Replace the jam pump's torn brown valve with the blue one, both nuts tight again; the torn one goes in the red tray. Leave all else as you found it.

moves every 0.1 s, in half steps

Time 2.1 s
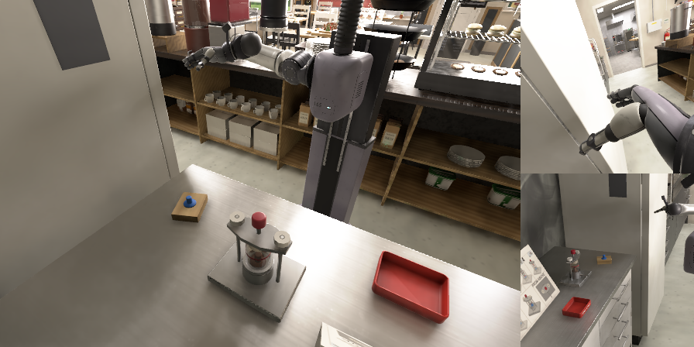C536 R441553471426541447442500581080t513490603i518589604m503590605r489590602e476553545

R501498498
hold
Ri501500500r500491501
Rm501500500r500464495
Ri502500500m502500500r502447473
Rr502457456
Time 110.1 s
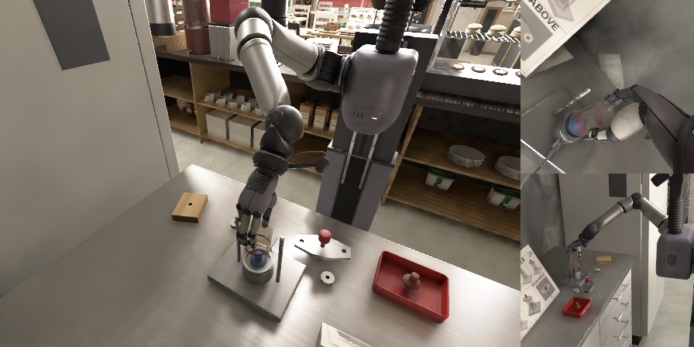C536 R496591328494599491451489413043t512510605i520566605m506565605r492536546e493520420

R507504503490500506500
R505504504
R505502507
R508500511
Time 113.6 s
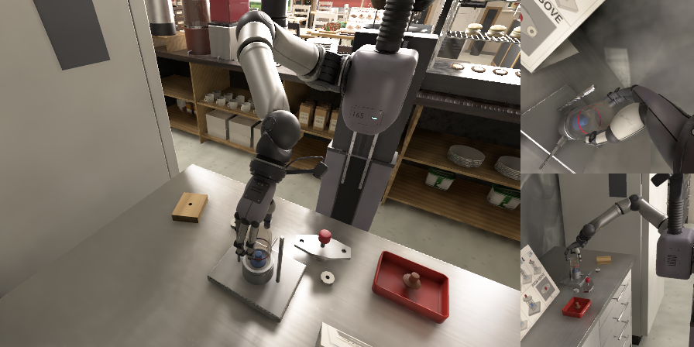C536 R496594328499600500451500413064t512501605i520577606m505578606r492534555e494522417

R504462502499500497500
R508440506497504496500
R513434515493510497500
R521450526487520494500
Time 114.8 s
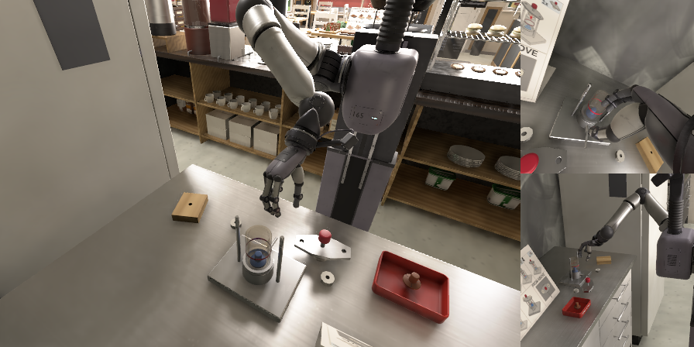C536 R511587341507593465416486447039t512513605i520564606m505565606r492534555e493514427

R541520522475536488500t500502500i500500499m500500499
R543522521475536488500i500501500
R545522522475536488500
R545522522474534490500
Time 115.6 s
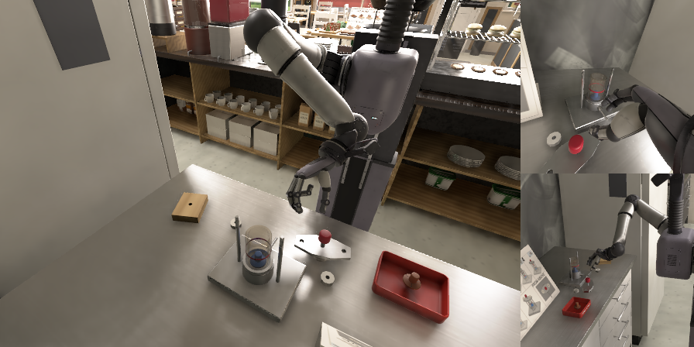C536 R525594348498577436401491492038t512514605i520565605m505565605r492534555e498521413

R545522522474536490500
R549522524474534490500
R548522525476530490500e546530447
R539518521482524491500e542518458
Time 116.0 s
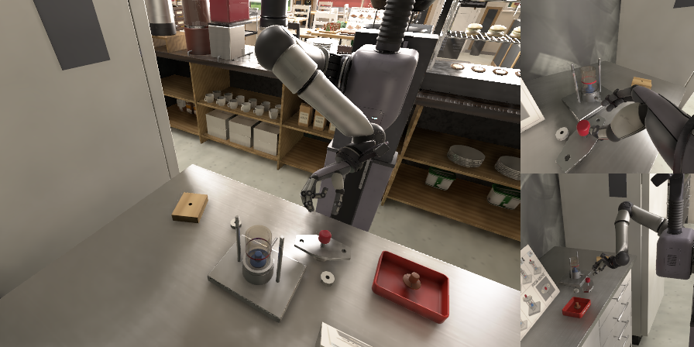C536 R533598352489567426401498513038t512514605i520565605m505565605r492534555e505527402

R526512515487518494500e536504471
R514504507
R507502503
hold
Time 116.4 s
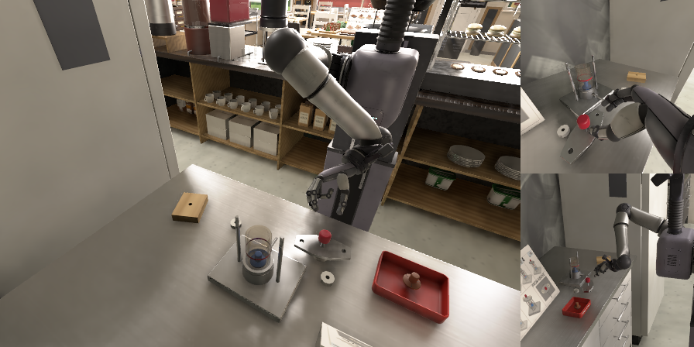C536 R535599353486564425402500519038t512514605i520565605m505565605r492534555e510528399

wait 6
R499498502
hold
hold
hold
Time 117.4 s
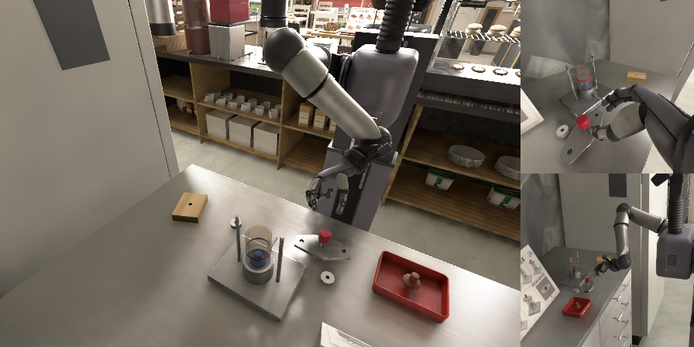C536 R535599353486564425402500519038t512514605i520565605m505565605r492534555e510528399

hold
R498512486
R493524472
R491534460500502500500
R491536455
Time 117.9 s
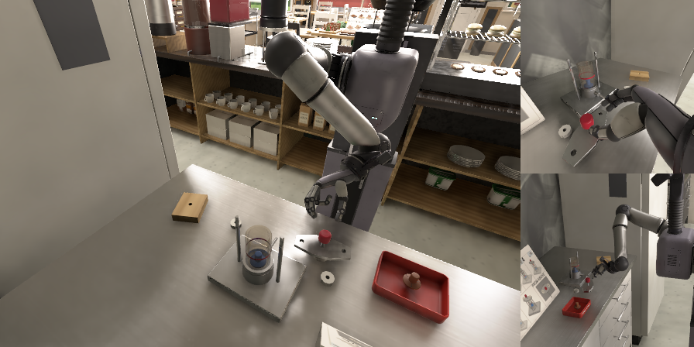C536 R534602349485564425402500519038t512514605i520565605m505565605r492534555e510530397

R493534459
R494528466
R498518481
hold
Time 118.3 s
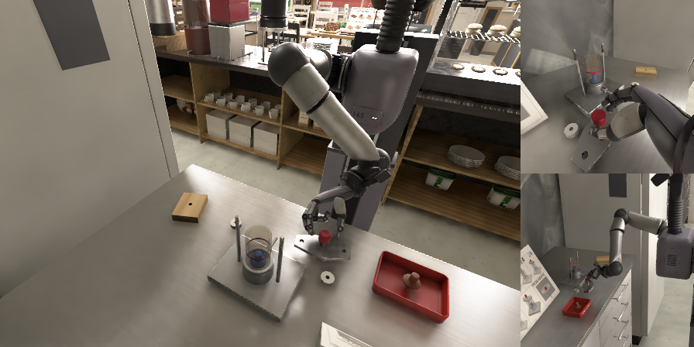C536 R532608343485564425402500520038t513514605i520565605m505565605r492534555e512534395

hold
R502498501t500505500i500496500m500496501
Rt500506500i500495500
Rt500506500i500495500m500495500
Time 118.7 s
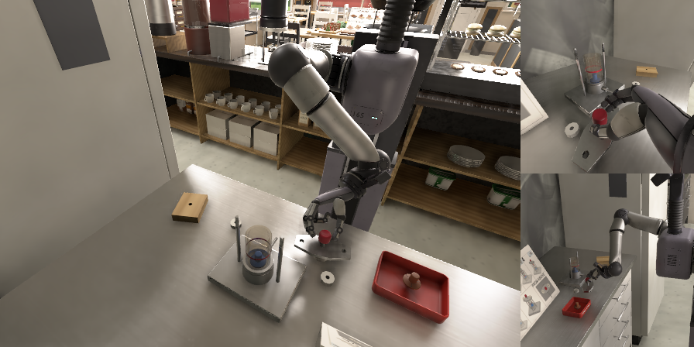C536 R533608343485564425402500520034t513516605i520563605m505563606r492534555e512534395

Rt500506500i500495500m501494500
Rt500506500i500495500m501494500
Rt500501500i500495500m500494500
Ri500494500m500494500
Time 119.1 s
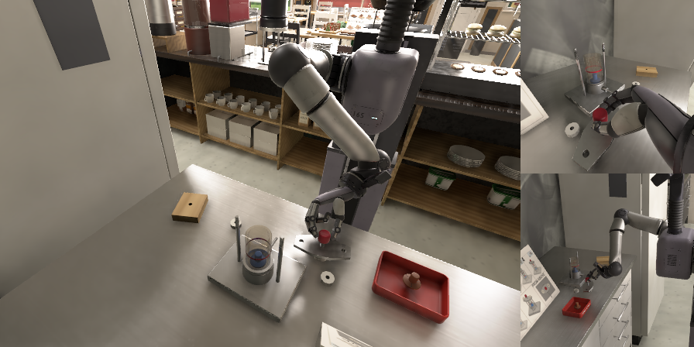C536 R533608343485564425402500520022t513521605i520556606m506556606r492534555e512534395

Rt500504499i500499500m500498499
Rt501516496i499496499m500496498r500500499
Rt503527491i499491497m499492496r500500497
R500496500t503531487i498486495m499487494
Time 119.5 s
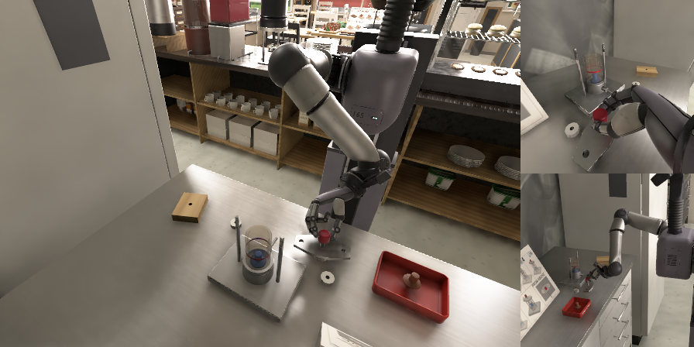C536 R533608343485564425402500520019t513523605i520555606m505555606r492534554e512534395

R500486500t503529488m499486494
R500474500i498485494m499485493r500500498
R502466501r500500498
R504468502r500500498
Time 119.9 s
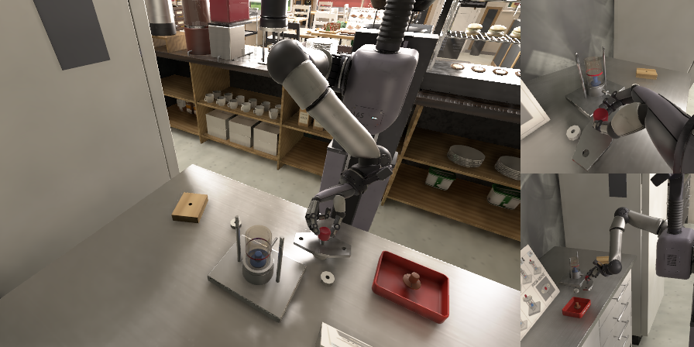C536 R532605342485564425402500520018t512524605i520554605m504555605r492534551e512532396

R504476502
R502486501t504529488i498486495m501486494r500500498
hold
hold
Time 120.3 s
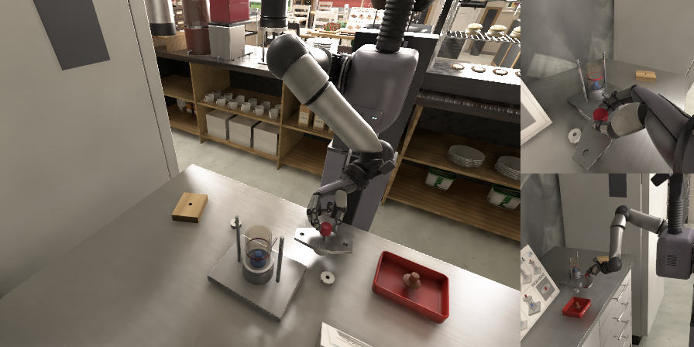C536 R533602342485564425402500520018t512524605i520554605m505555605r492534549e511530397

Rr500501498
R499496502
R490486497500502500500
R478470494500504500500
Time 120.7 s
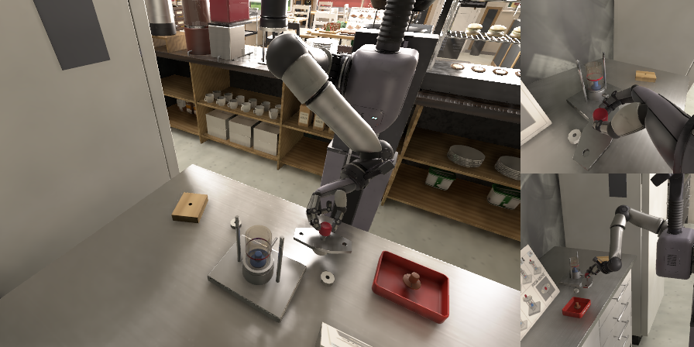C536 R532601342485564425402500520018t512524605i520554605m506555605r492535547e511530397

R460448492502508501500r499501499
R444426491502512501500
R433410492502514501500
R427402494502516501500
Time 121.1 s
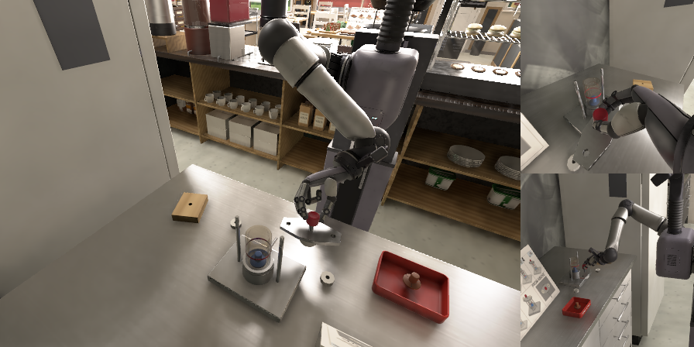C536 R523590340480565427404500526018t512524605i520554605m506555605r491536546e506523404

R426400493504518502500
R424402487504518502500
R421410471504518500500
R422424455503516499500
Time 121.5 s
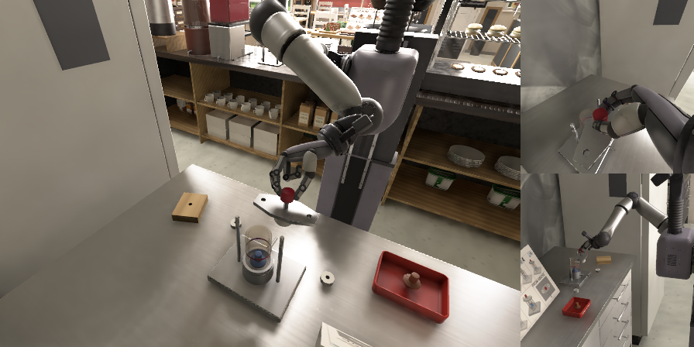C536 R508573338472567431407499537018t512524605i520554605m506555605r491536546e502516413

R432460447502514501500
R448496452501510503500
R471524468
R489532486t505529488
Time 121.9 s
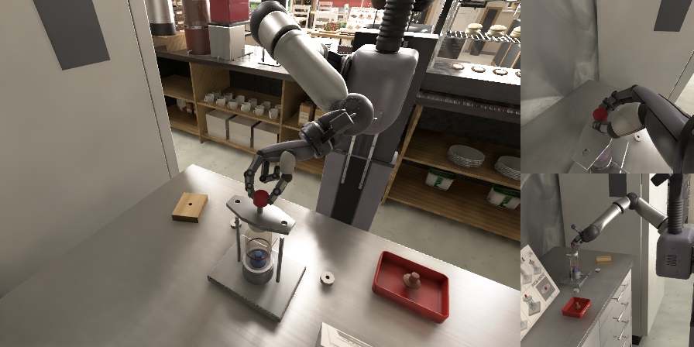C536 R497570329467568434410498543018t512524605i520554605m506555605r491536546e502518411

R498524499
R503510504498500499500
hold
R504498502
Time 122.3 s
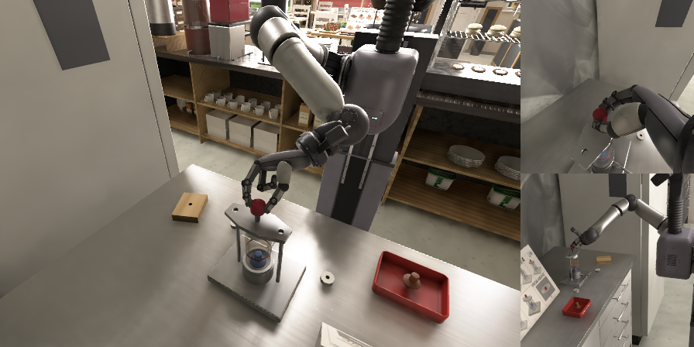C536 R497574329467567434410498543018t513524605i520554605m506555605r491536546e502519410

hold
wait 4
R505496503e497504501
Re495506502
hold
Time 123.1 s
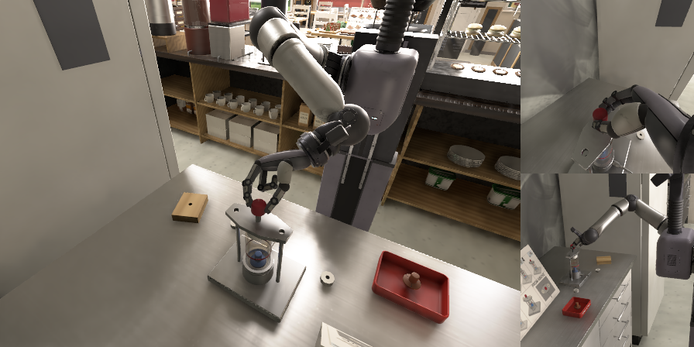C536 R497574329467567434410499543018t513524605i520554605m506555605r491536546e502520410

hold
hold
R504498502502500501500
R504500502
R504502502
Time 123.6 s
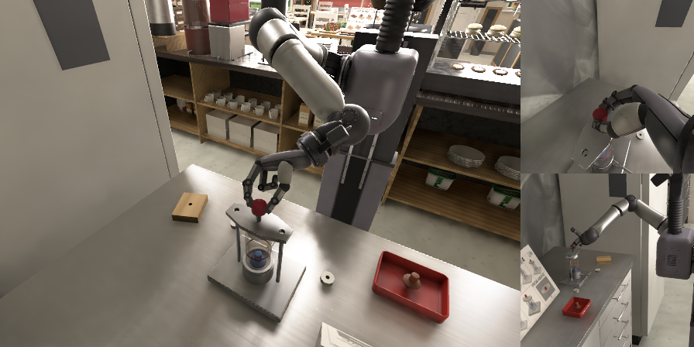C536 R497574329467568434410498543018t513524605i520554605m506555605r491536546e502520410

R502504501502500501500
R502504501
R502504501
R504504502
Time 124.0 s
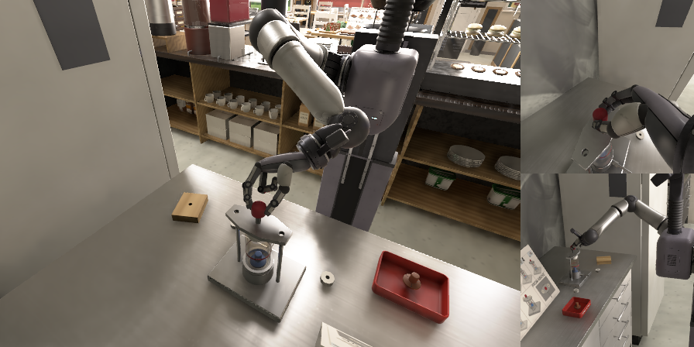C536 R497575329467568435410498543018t513524605i520554605m506555605r491536546e502521409

R504504502
R504504502
R504506502
R504508502
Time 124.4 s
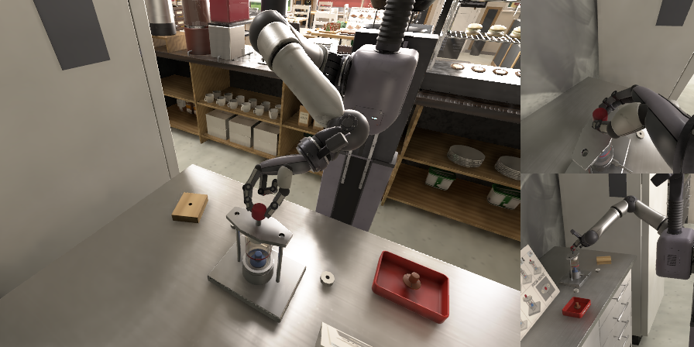C536 R497576329467568435410498543018t513523605i520554605m506554605r491536546e502521409

R502508501
R502508501
R502508501
R504510502
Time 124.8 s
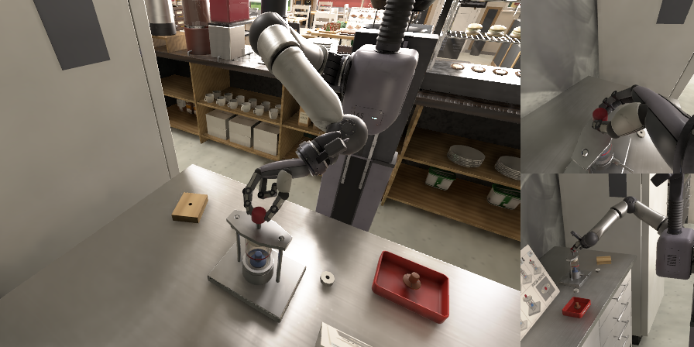C536 R497579329467568435410498543018t513523605i520554605m506554605r491536546e502522408

R503510504
R503510504
R504510502
R502506501t505529488
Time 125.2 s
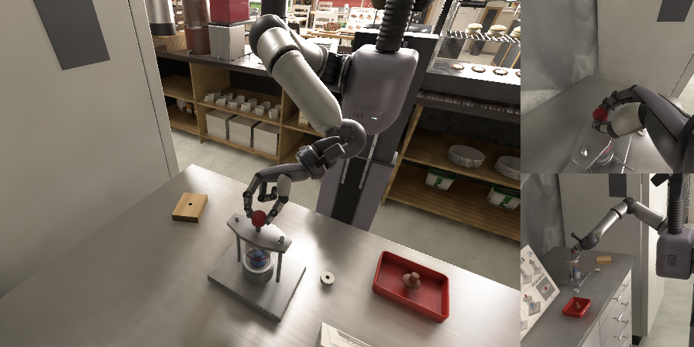C536 R497581329467568435410498543018t513523605i520554605m506554605r491536546e502523408

R502502501
hold
hold
Rt502516496i499492498m499493498
Rt499500500i500499500m500499500
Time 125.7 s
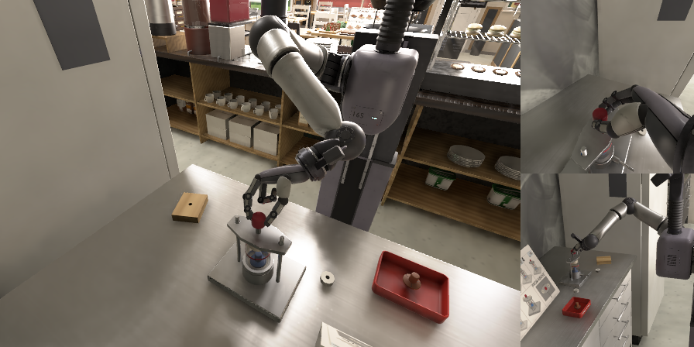C536 R497582329467568435410498543019t514523605i521555605m506555606r491536546e502523407

Rt500499500i500501500m500501500
Rt500498500i500503500m500503500
Rt500497499i500504499m500504499
Rt500493499i500508499m500508499r500499502
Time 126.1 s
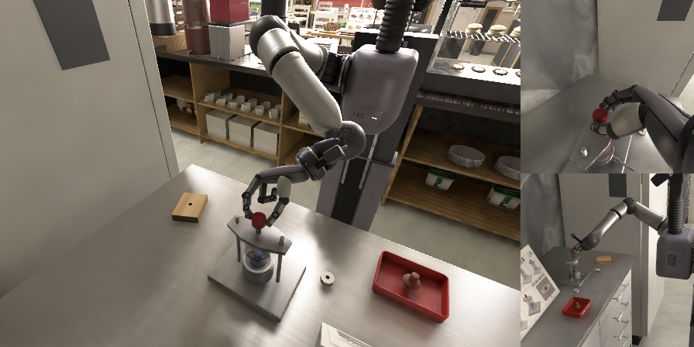C536 R497581329467568435410498543026t513519605i521558605m506558605r491536546e502523407

R502500501i499506500m500506500r501498505
Rt500496500r501498505
Rm499501500r500499505
Rr500500504
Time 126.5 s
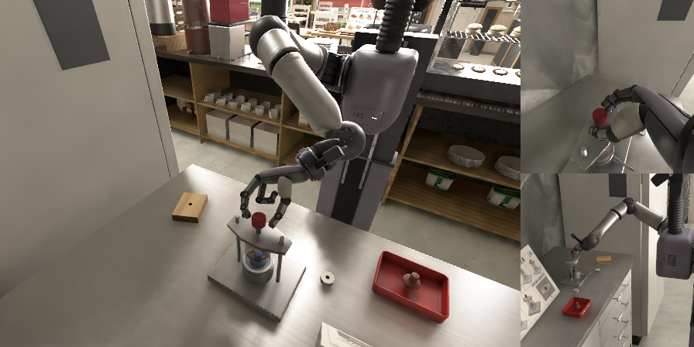C536 R497582329467568435410498543036t513514604i520563605m506563605r492534553e502523407

Rt500501500r500500503
Rr500500502
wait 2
R509486513
R516476526500498500500
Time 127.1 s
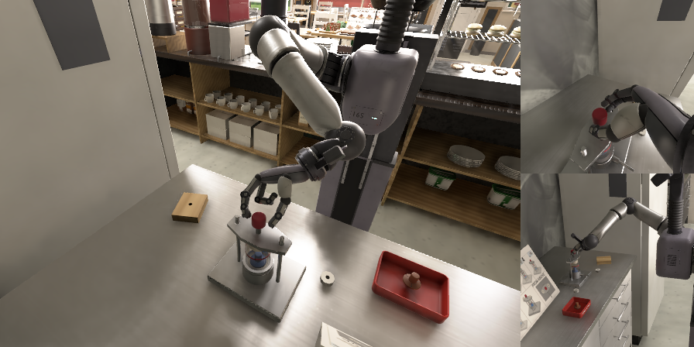C536 R497581329467568435410498543036t513515604i520563605m505563605r492534555e502523408

R526472537502490501500
R532478540507482503500
R535492533513474506500
R538506523518468509500t499499500i500501500m500501500
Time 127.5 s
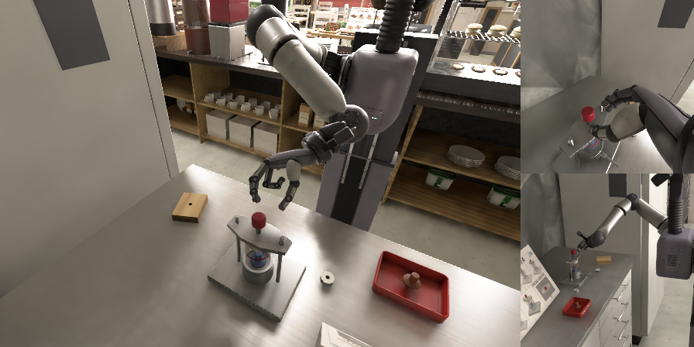C536 R501577335471569434407496536036t513515604i520563605m505563605r492534555e500518413

R541516511521462508500
R546518502521460508500
R542516496520460510500
R537514492520462510500
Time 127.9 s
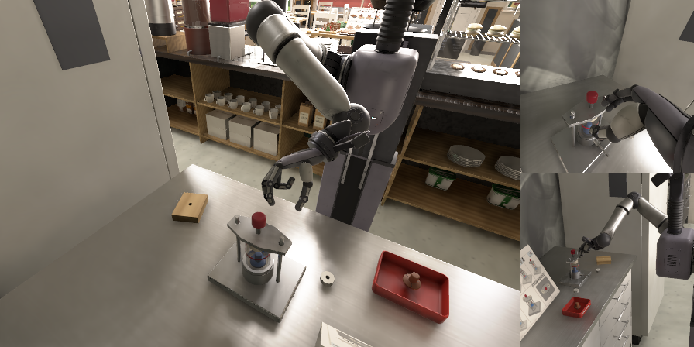C536 R510581337483577438401487510037t512514604i520564605m505564605r492534555e500517414

R533512487520462510500
R532510484520462510500
R534508481518460509500
R536510480518460509500
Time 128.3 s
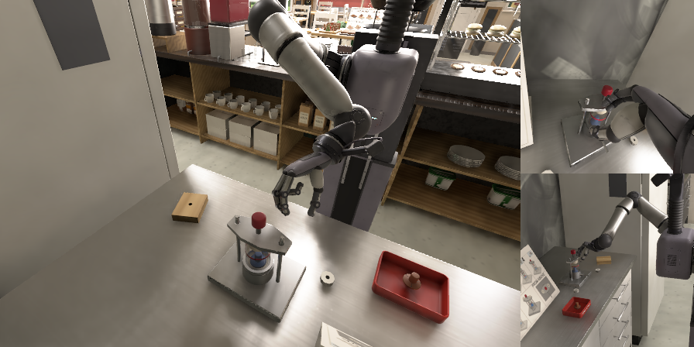C536 R515583335491582444403481488037t512514604i520564605m505564605r492534555e501516414

R537512478518460509500
R537516478520460510500
R535522479520462510500
R532526480520462510500
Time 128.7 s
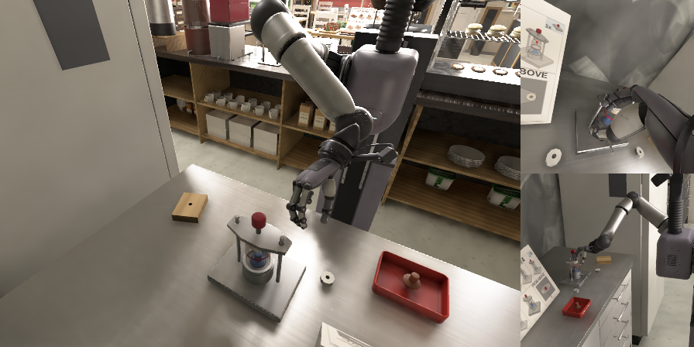C536 R522586331500589455411479459037t512514604i520564605m505564605r492534555e503516412

R529530481521462508500
R526532484521460508500e498514490
R522532486518460509500
R517530488518460509500
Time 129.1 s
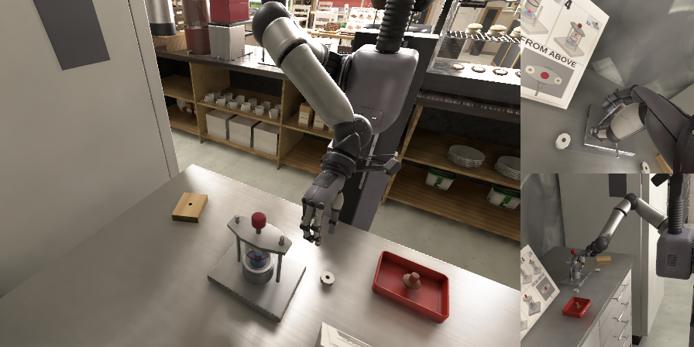C536 R527592328504594465423481439037t512514604i520564605m505564605r492534555e503518410

R516530490518462509500
R514530489520462510500
R516532490520462510500
R513534491520460510500
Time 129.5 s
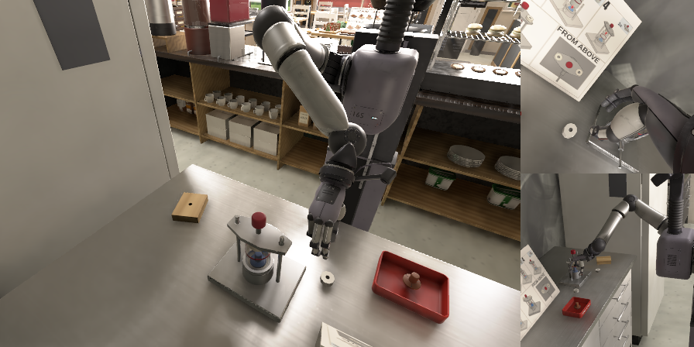C536 R530598327505598480444486418037t512514604i520564605m505564605r492534555e504519408

R513538491518460509500
R511538492518462509500
R511538492518464509500
R512536493518466509500
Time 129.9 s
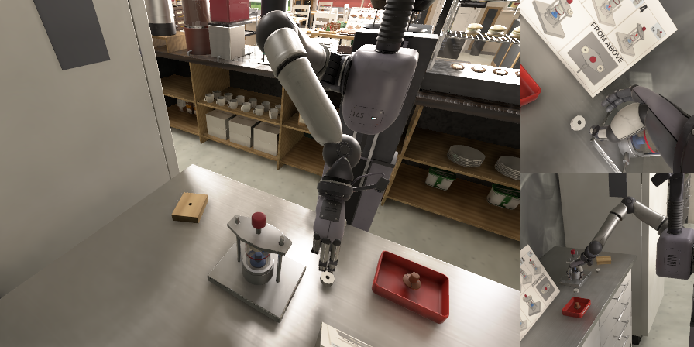C536 R531606325503600492466494406037t512514604i520564605m505564605r492534555e506521405

R509530495514472507500
R508520497509480504500
R504510500
R502504501502496501500
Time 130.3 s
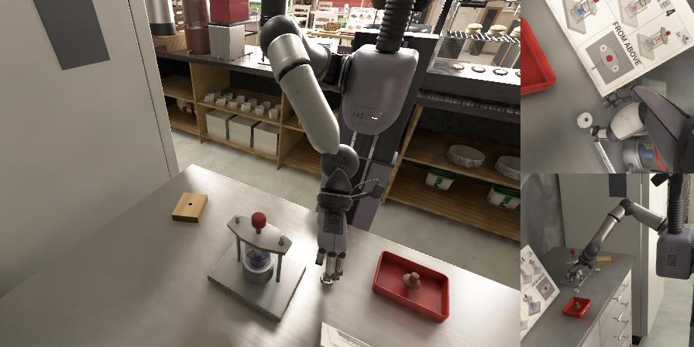C536 R532610325500600499480499402037t512514604i520564605m505564605r492534555e508523403

hold
hold
hold
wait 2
R504512500
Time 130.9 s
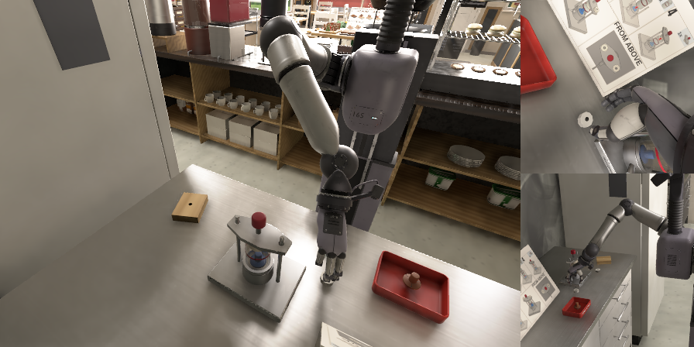C536 R532610325500600500480500402037t512514604i520564605m505564605r492534555e508523403

R505528498
R505542498
R504546500e496536485
R504542502
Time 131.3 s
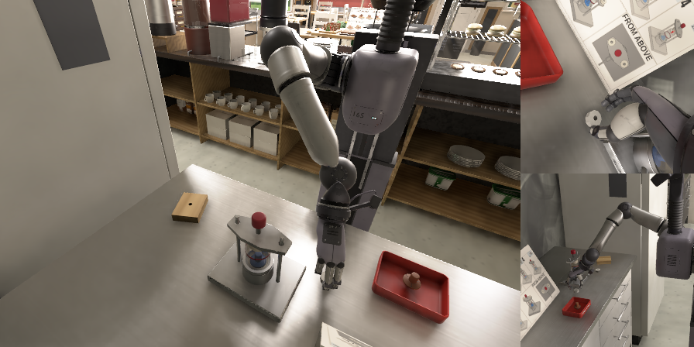C536 R533618325500600500480500402037t512514604i520564605m505564605r492534555e508527400

R504536502
R502522501500500500500
hold
hold
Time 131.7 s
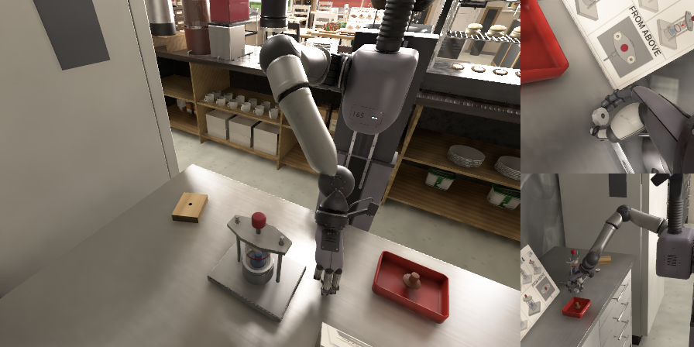C536 R533622325500600500480500402037t512514604i520564605m505564605r492534555e508531399

Rt500504500i500496500m500496500
Rt500505500i500495500m500495500
Rt500505500i500495500
Rt500504500i500495500m500495500
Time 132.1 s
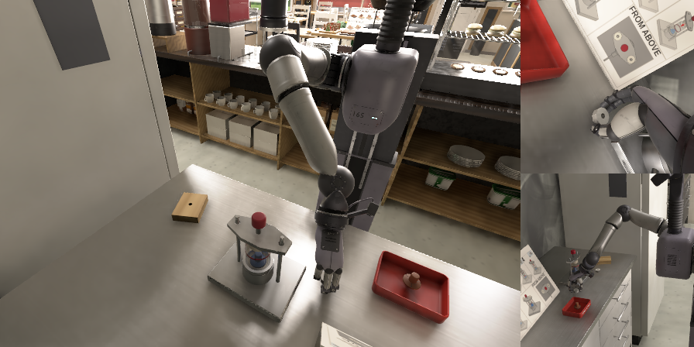C536 R533622325500600500480500402028t512519604i520559605m505560605r492534555e508531399

Rt500504500i500495500m500495500
Rt500504500i500495500m500495500
Rt500499500i500497500m500495500
Rt501505499m500499499
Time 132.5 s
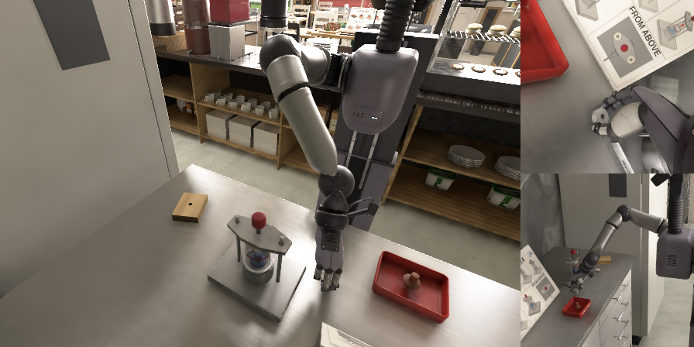C536 R533622325500600500480500402024t512519605i520555606m505555606r492534555e508531399

Rt501511497i499496498m500497498r500501498
Rt502517496i499495498m500496498r500500497
R502498501t501515496i499494498m500495498
R502486501i499493498m500494498r500500498
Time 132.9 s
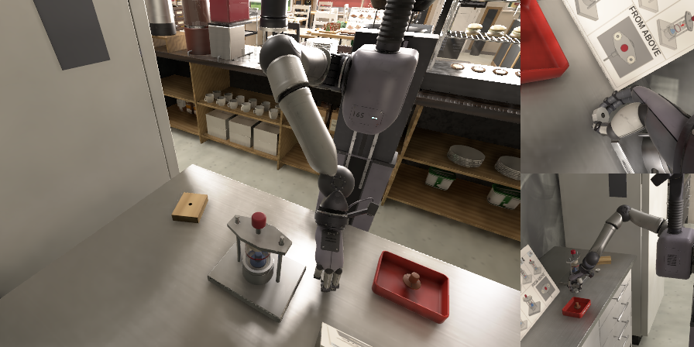C536 R533622325500600500480500402021t513522604i520556605m505556605r492534552e508531399

R502474501i499492498r500500498
R502466501r500500498
R502468501
R502478501r500500498
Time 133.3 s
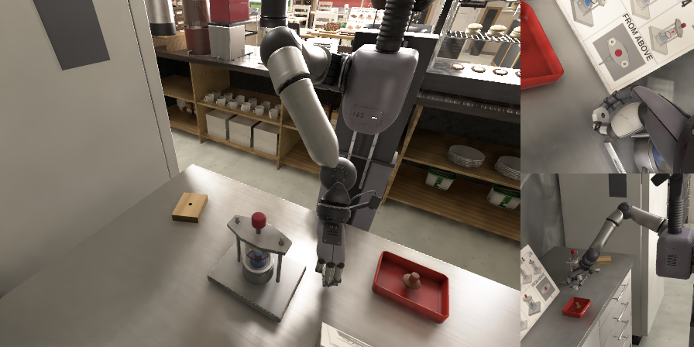C536 R533616325500600500480500402021t512522604i520556605m505556605r492534550e508528400

hold
R502496501
Rr500501498
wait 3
Rr500501499
R500500500
hold
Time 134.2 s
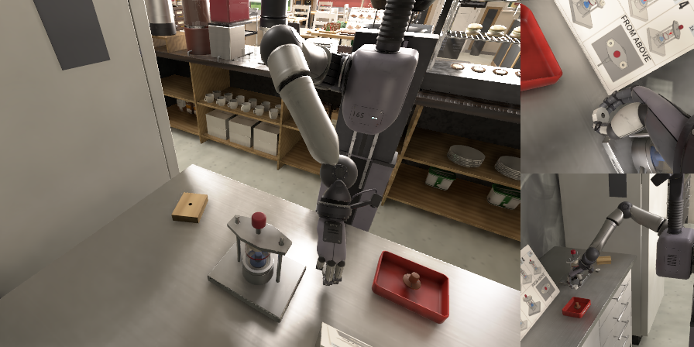C536 R533616325500600500480500402021t512522604i520556605m505556605r492536547e508527400

hold
hold
R500480500500498500500
R497458501500496500500
R491426500500492500500
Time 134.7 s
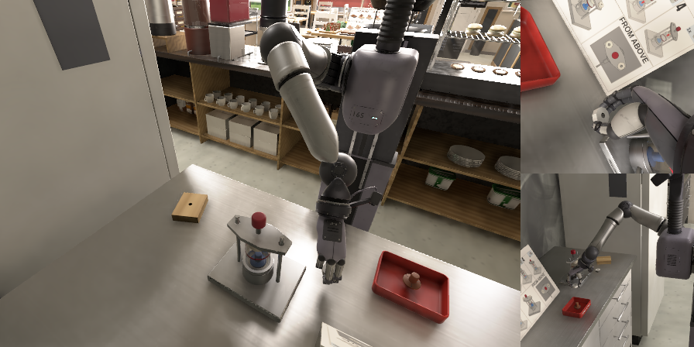C536 R533613324500600500481500402021t512522604i520556605m505556605r492536546e508525401

R485402499500490500500e484454541
R474386499500486500500
R461382499500484500500
R436396495500482500500
